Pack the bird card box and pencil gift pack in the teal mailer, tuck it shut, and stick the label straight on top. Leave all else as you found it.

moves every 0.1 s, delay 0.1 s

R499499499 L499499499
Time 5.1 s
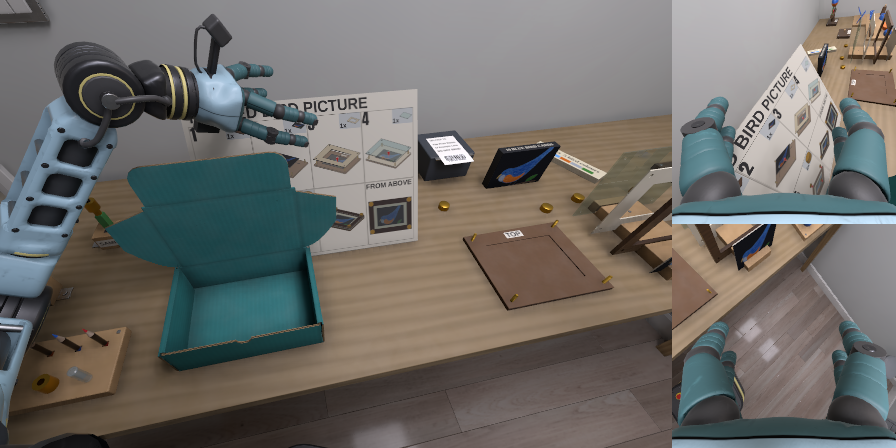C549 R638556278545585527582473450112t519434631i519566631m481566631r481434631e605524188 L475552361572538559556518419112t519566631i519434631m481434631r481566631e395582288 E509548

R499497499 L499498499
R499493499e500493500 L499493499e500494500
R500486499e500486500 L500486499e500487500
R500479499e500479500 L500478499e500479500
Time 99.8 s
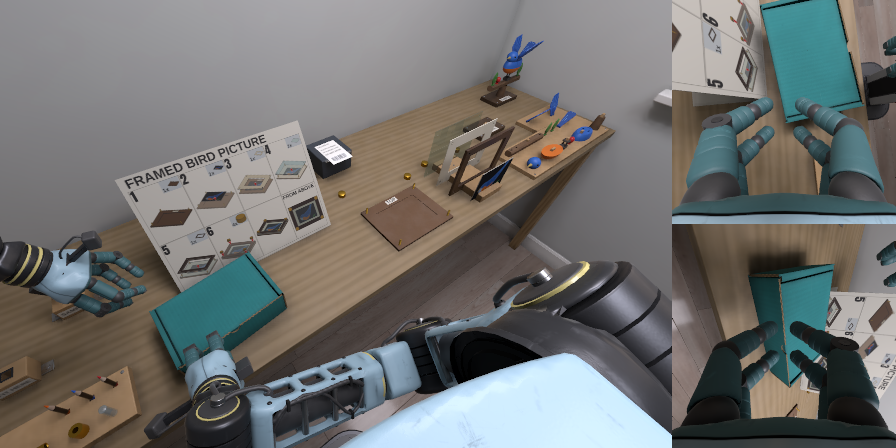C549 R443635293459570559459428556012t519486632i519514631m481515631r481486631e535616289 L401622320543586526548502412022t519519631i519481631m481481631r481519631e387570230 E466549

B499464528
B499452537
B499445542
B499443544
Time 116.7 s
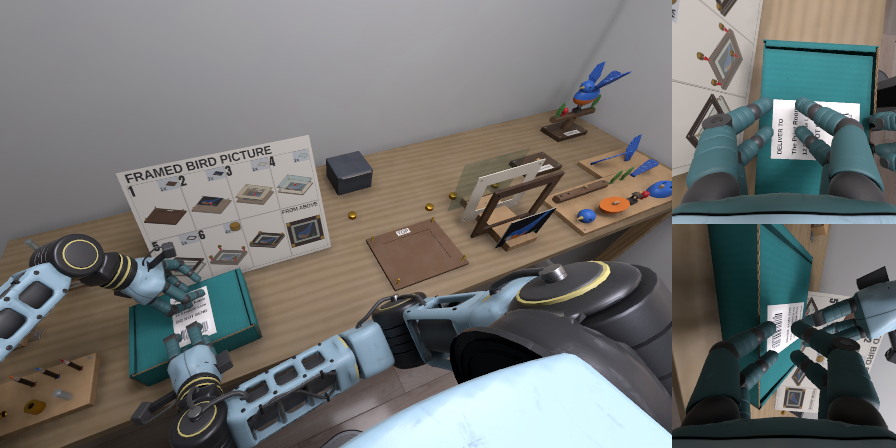C549 R430638301450550571471413541014t519484631i519515631m481515631r481485631e524612298 L420639328544587524547501412022t519519631i519481631m481480631r481521632e394578240 E466549

Lr500485496
R499501502
Lm500502500r500484495
hold
R499502501
R500504498500502500500 L498506502
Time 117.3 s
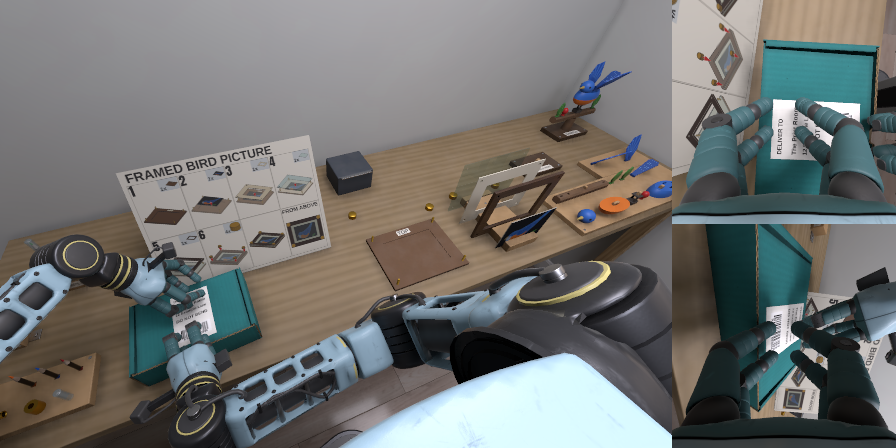C549 R429638302450550571471413541014t519484631i519515631m481515631r481485631e524612298 L420639328543587525548501412022t519519631i519481631m481480631r481521632e394578240 E466549

R502507493500504500500 L498503502r500483495
R505512484500508500500 L498498503504501502500m500503500
R507517477500512500500 L498494504506502503500r500494498e494495495
R509523475500512500500r500498500 L499491504510503505500m500499501r500508502
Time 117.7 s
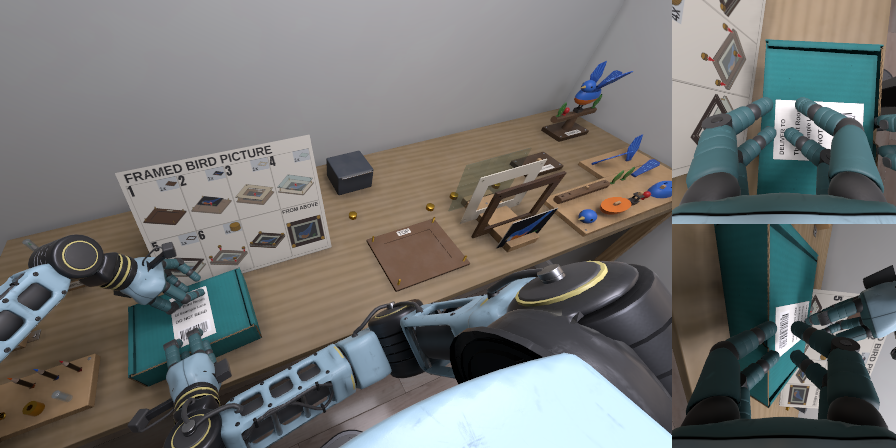C550 R430640298454550574474413542012t519487630i519515631m481515631r481489630e524612293 L420639327542587526547503412022t519519631i519481631m481484630r481507628e395578238 E466549

R508527479500510500500r500494502 L499491506513504506500m500498500r500512503
R505528489500506500500r500497501 L499496506513504506500m500498500
R501526499 L500502506511503505500
R499520504 L501506502r500503501
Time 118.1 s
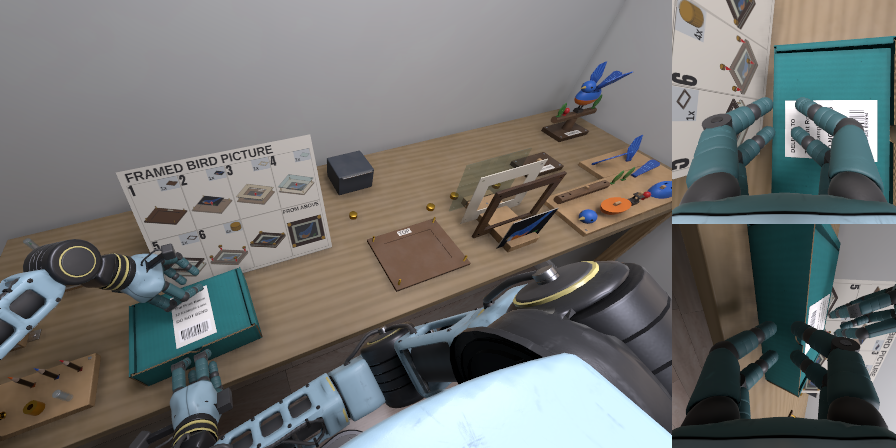C549 R433649292463549578479413545014t519485631i519515631m481515631r481485631e521614285 L419637330538585536543518411022t519519631i519481631m481482631r481517630e392577235 E466549

R499513506 L503507498
R499507504 L506506490
L509505483
R500501501 L512504477r500505501
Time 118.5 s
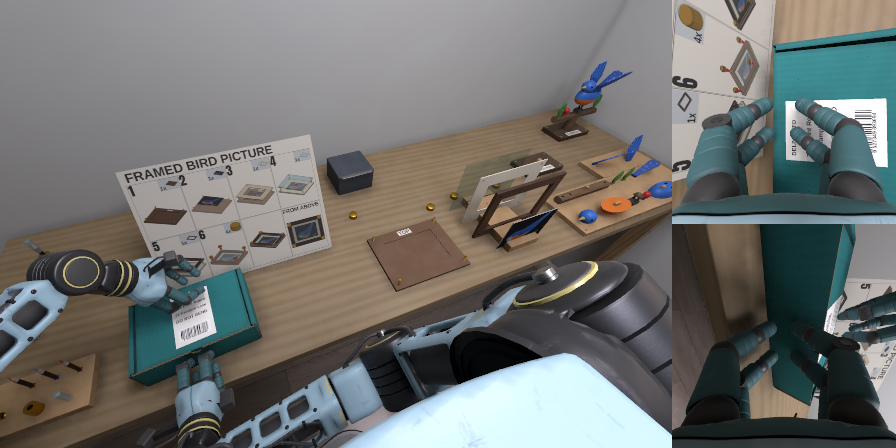C550 R432654294463550578479413545014t519485631i519515631m481515631r481485631e520614284 L420638328537584539541523412022t519519631i519481631m481481631r481513629e391578232 E466549

L513503473r500508502
L514503472r500509503
L514503472r500510503
L514503472r500511503
